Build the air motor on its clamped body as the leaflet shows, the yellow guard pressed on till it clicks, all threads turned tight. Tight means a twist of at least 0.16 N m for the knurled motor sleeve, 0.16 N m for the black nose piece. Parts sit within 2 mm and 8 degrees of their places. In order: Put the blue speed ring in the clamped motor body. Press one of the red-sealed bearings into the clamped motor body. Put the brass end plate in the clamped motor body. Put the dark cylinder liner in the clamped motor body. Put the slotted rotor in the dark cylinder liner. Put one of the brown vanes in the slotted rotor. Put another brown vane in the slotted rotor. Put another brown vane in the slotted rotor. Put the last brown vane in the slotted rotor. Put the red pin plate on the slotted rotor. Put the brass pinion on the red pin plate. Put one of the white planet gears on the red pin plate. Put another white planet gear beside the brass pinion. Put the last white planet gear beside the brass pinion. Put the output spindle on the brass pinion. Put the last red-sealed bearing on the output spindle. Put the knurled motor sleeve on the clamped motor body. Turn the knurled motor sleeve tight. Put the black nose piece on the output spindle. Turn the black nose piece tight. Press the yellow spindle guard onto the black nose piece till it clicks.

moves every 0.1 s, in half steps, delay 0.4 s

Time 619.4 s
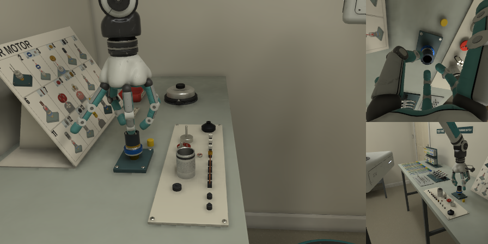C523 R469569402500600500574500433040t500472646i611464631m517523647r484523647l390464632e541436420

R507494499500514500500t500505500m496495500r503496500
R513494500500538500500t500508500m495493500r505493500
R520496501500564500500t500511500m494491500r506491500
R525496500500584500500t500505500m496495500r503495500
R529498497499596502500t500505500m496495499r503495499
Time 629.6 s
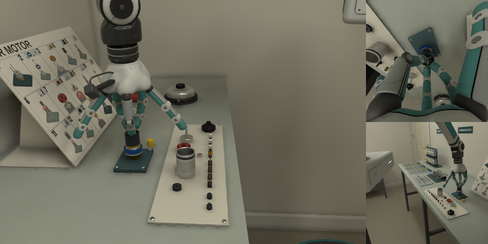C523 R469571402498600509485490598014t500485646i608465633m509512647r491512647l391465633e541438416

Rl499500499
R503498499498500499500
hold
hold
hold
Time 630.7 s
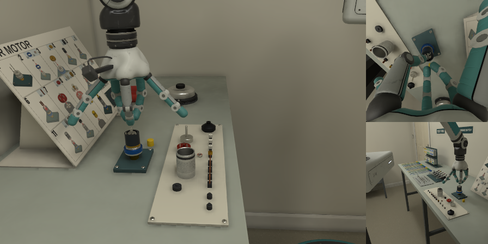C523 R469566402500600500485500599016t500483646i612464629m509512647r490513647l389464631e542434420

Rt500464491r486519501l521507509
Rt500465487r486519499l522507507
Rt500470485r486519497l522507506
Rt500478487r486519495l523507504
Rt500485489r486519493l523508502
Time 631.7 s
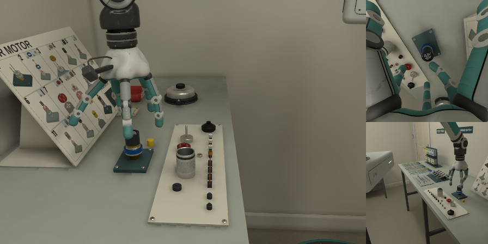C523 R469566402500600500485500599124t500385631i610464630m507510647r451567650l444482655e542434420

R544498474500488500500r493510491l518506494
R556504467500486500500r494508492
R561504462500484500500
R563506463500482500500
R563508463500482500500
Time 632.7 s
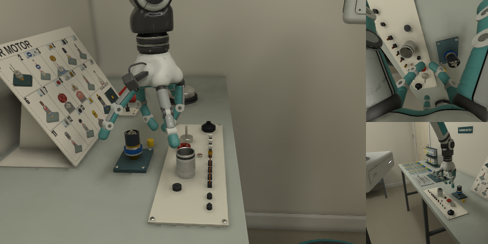C523 R487567390500600500467500594152t500377625i610464630m507510647r431595629l489496647e549426413

R556522467498486499500
R546522473500488500500
R536522479500490500500
R522524489500494500500
R512522495
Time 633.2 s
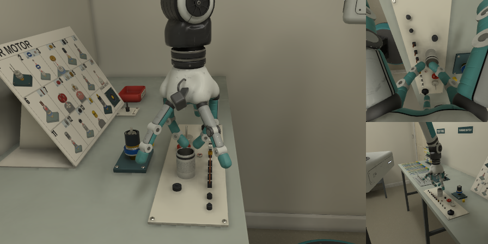C523 R503572380500600500453500588152t500377625i610464630m507510647r431595629l489496647e554424405

R504512500
hold
R504498502
hold
R502500501t500498498
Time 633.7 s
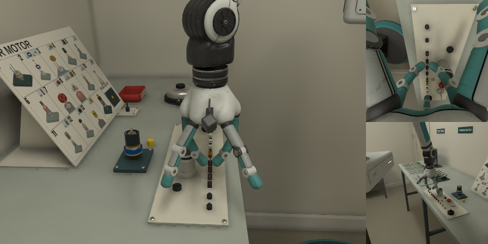C523 R510578375500600501447499585152t500377625i610464630m507510647r431595629l489496647e554427400

R500512500
R500524500
R500526500t500498498
R502522501
R504516502
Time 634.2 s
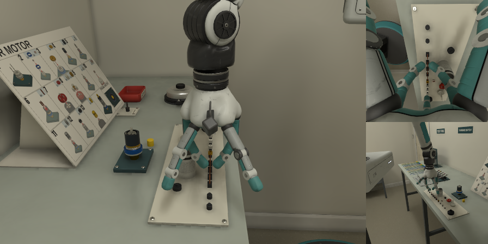C523 R511579375500600501447500585153t500377624i610464630m507510647r431595629l489496647e554427400

R504510502t500500501
R502504501t500502502
hold
Rt500499498
Rt500498498
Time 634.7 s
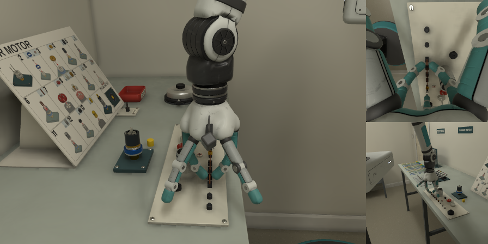C523 R510585375500600501447500585155t500374621i610464630m507510647r431595629l489496647e552432399

Rm499498500l502501500
Rt500498499
Rl502501500
Rm498497499l503501499
Rt500499499m498497499l503501499
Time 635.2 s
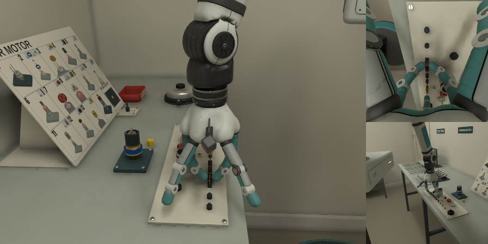C523 R510586375500600501447500585153t500377624i610464630m507510647r431595629l489496647e551433398

Rt500498498m498497499l503501499
Rm498497498l504501499
Rt500501500m497496497l504501498
Rt500501501m496496497l505501497
Rt500502502
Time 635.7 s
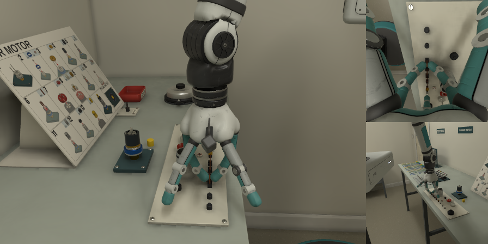C523 R510586375500600501447500585152t500375623i610464630m505507647r431595629l492498646e551433398

Rt500502501m495497497l505502497
Rt500502502l505503497
hold
R502496501
R502484501
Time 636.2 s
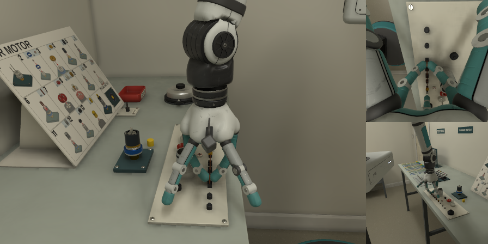C523 R510586375500600501447500585150t500375623i610464630m505506646r431595629l493497646e551433398

R502470501
R495452504500506500500
R484438512500516500500
R458432527500540500500
R434436542500564500500
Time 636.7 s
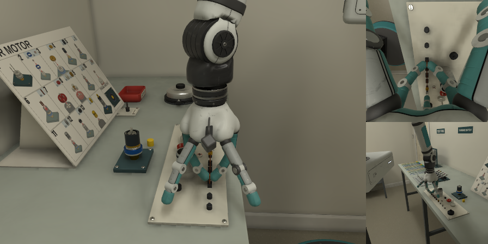C523 R510585375500600501447500585149t500377625i610464630m505506646r431595629l493497646e552432399

R415444552500580500500
R408452557500588500500
R405462558500590500500
R405470558500590500500
R409478556502588501500
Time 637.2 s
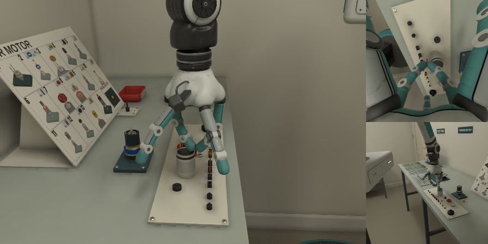C523 R501570380500600500472500596149t500377625i610464630m505506646r431595629l493497646e554423406

R415486552502582501500
R432498543501568503500
R448508533499550502500
R471516521500530500500
R488520510502514501500
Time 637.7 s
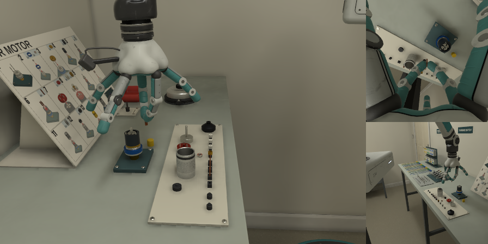C523 R476561395501600500552500586149t500377625i610464630m505506646r431595629l493497646e547428416

R498514504501506503500
R502504501
hold
hold
R507504499
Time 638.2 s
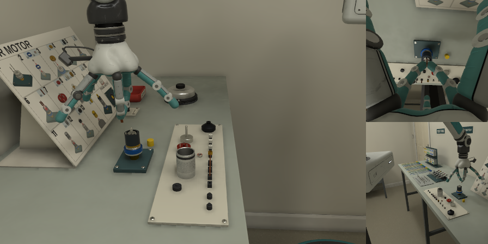C523 R463564403501600500582499558149t500377625i610464630m505506646r431595629l493497646e541437420

R513510498
R514512499
R513510500
R511508501
R508506502
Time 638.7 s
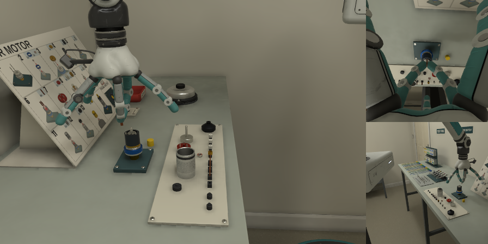C523 R464566402500600500582500557149t500377625i610464630m505506646r431595629l493497646e540437420

hold
R504498500
hold
hold
R504498502
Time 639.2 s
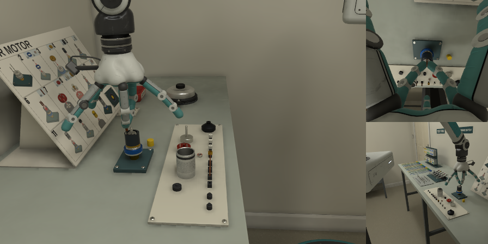C523 R466568402500600500582500557149t500377625i610464630m505506646r431595629l493497646e540437420

R504500502
R506502501
R506504501
R504504500500500496500
R500504500500500491500
R497504501500500491500
R499506502500500491500
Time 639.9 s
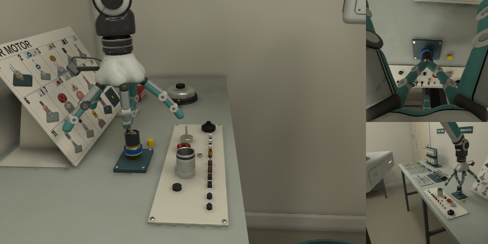C523 R466569402500600500582500557149t500377625i610464630m505506646r431595629l493497646e540437420

hold
R504500502
Rl504502498
hold
hold
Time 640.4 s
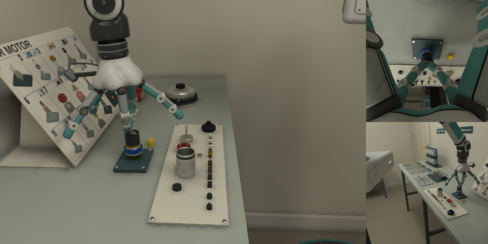C523 R466571402507600500582494557149t500377625i610464630m505506646r431595629l493497646e538442420

hold
Rm501502500l498499500
hold
Rm501502500
Rm501502500l498499500
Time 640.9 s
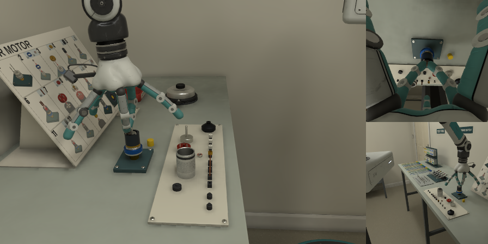C523 R466571402507600500582494557149t500377625i610464630m505506646r431595629l493497646e538443420

Rm501502500l498499500
Rl497500500
hold
Rl498500501
Rm500501501l499500501
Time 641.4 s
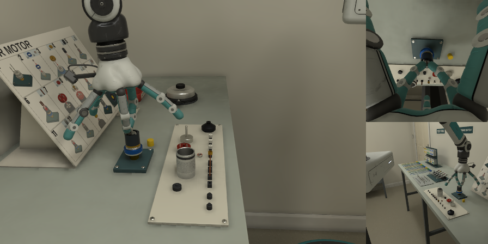C523 R466571402507600500582494557151t500377625i610464630m506508646r431595629l491496646e538443420

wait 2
R504486502
R504476502499500502500
R502472501500500509500
R504476500500500513500
R504484500
R504492500500500504500
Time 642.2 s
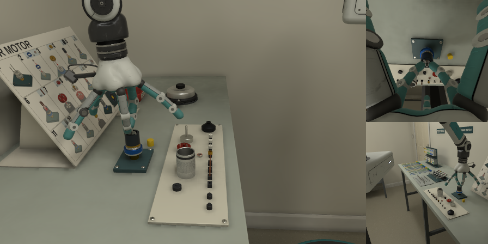C523 R466570402507600500582494557152t500377625i610464630m507510647r431595629l488496647e538442420

R502498501
hold
hold
R504494500500496500500
R507492499500486500500
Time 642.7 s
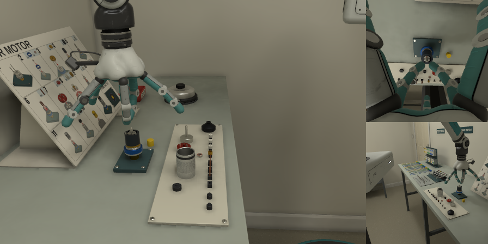C523 R466566402500600500582500557152t500377625i610464630m507510647r431595629l488496647e541436420

R514492496500466500500
R522494493500446500500
R529496488500422500500
R536496488500402500500
R537498486500392500500
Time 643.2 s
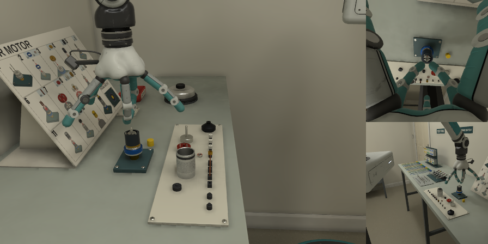C523 R467565402500600500577500563152t500377625i610464630m507510647r431595629l488496647e542435420

R540500485500388500500
R541500483500386500500
R542498486500386500500
R540500485498386499500
R540500485498386499500
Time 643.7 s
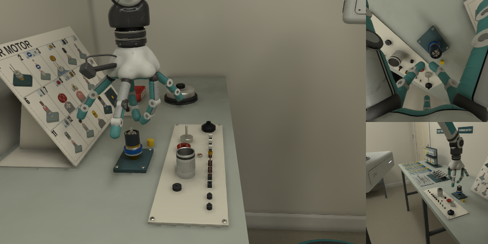C523 R475565398500600501506499600152t500377625i610464630m507510647r431595629l488496647e545430418

R540502485500388500500
R540502485500388500500
R541506483500386500500
R540506485500386500500
R540506485500386500500
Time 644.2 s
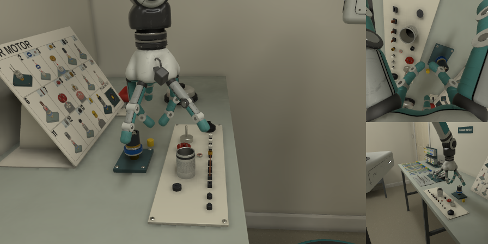C523 R485565394500600500416500555152t500377625i610464630m507510647r431595629l488496647e548426415

R540508485500386500500
R541510483500386500500
R542512486500388500500
R540514485500388500500
R540516485500388500500
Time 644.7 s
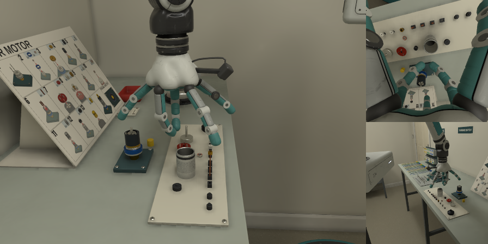C523 R495567389500600500411500454152t500377625i610464630m507510647r431595629l488496647e552423412

R540518485500390500500
R537518486500396500500
R531520489500416500500
R523520492500436500500
R515522497500462500500
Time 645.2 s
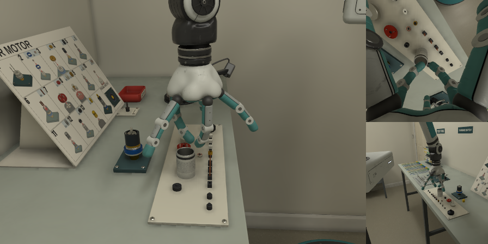C523 R505572385500600500494500400152t500377625i610464630m507510647r431595629l488496647e554422408

R509520500500482500500
R504512500500494500500
hold
hold
hold
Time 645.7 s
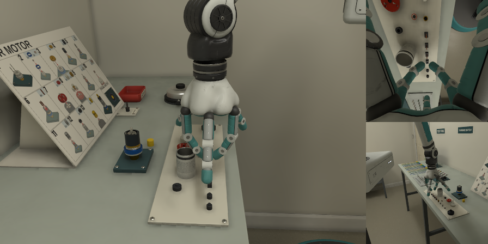C523 R511578383500600500552500415152t500377625i610464630m507510647r431595629l488496647e554424405

R500510500
R501524498
R501528498
R502522501
R504516502
R504512502
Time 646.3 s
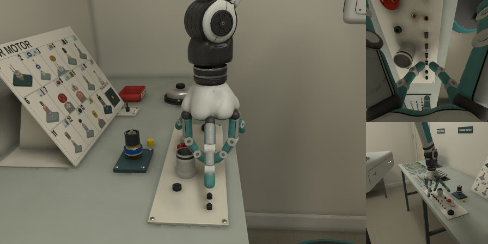C523 R511580382500600500553500415152t500377625i610464630m507510647r431595629l488496647e552426404

hold
hold
hold
Rm499498500l502501500
hold
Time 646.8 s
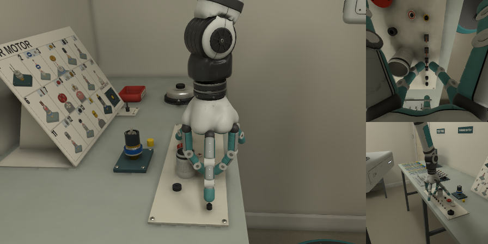C523 R511586382501600500553500415152t500377625i610464630m507510647r431595629l488496647e550431403

Rm499498500l502501500
Rm498497499l503501499
Rm498497499l503501499
Rm498497498l503501499
Rl503501499
Rm497496497l503501499
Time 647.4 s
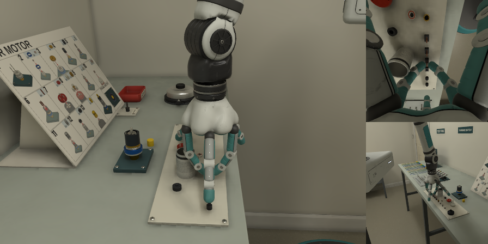C523 R511586382500600500553500415151t500377625i610464630m506509647r431595629l490497647e550431403

Rl504502498
Rm497497498
Rm497498499l505503497
Rl505504497
R502496501l504504497
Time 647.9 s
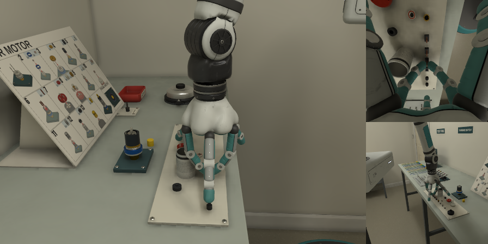C523 R511586382500600500553500415149t500377625i610464630m505506646r431595629l492497646e550431403

R502484501
R502472501
R502460501
R501456503
R493456505
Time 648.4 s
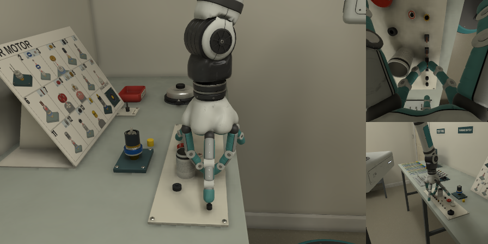C523 R511586382501600500553500415150t500377625i610464630m505507647r431595629l493498646e550431403

R485458508
R476460510
R469462511
R468466513
R468470513
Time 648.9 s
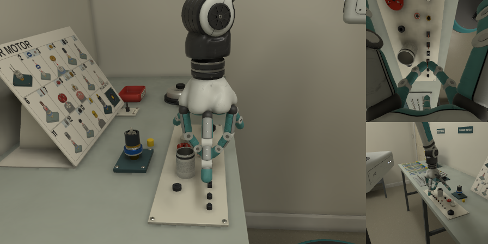C523 R509576383500600500553500415150t500377625i610464630m505507647r431595629l493498646e554424405

R468474513
R468478513500502500500
R466482513500514500500
R467486514500532500500
R468488513501564503500
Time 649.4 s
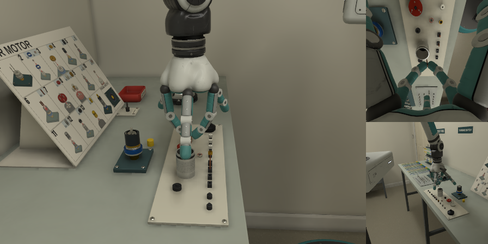C523 R501567386500600500553500415150t500377625i610464630m505507647r431595629l493498646e555421409

R468490513501592503500
R468492513500606500500
R467496514500610500500
R467498512500610500500
R468496513499610502500
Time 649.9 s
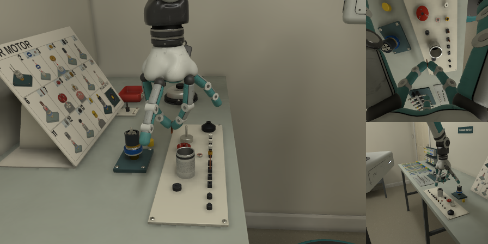C523 R491563389500600500521500402150t500377625i610464630m505507647r431595629l493498646e553421412

R468498513499610502500
R468498513500610500500
R468500513500610500500
R467500514500612500500
R468500513500612500500
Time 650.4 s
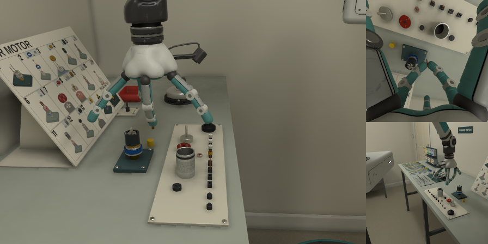C523 R482563392500600500428500430150t500377625i610464630m505507647r431595629l493498646e549425414

R471498512499610502500
R476500510501606503500
R482502508500600500500
R491506504500574500500
R498504504499542502500
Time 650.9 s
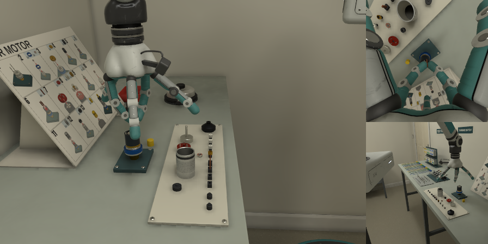C523 R473563395500600500403500525150t500377625i610464630m505507647r431595629l493498646e545430416

R502502501499518502500
hold
hold
hold
R502504505500500500500
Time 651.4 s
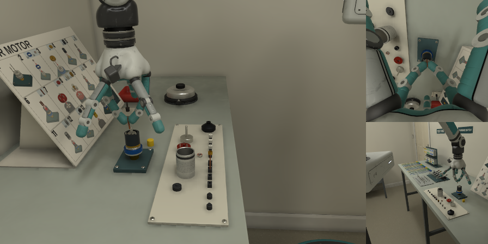C523 R469565397500600500439500580150t500377625i610464630m505507647r431595629l493498646e543434417

R500510509
R501512512
R502508510
R503506506
R503504506
hold
